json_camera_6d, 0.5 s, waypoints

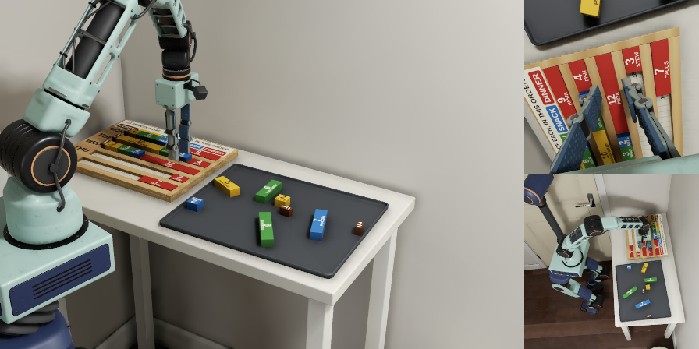R -199 -63 1787, -2 89 46, -48 40 -78, 35. Base. Camera 845, 1 -89 -46
{"arm": {"position": [-0.199, -0.063, 1.787], "rotation": [0.877, 0.240, -0.417, -0.481, 0.396, -0.782], "gripper": 0.035}, "base": [0.000, 0.000, 0.000]}

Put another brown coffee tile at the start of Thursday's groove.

{"arm": {"position": [-0.036, -0.014, 1.697], "rotation": [0.901, 0.219, -0.373, -0.432, 0.407, -0.804], "gripper": 0.035}, "base": [0.000, 0.000, 0.000]}
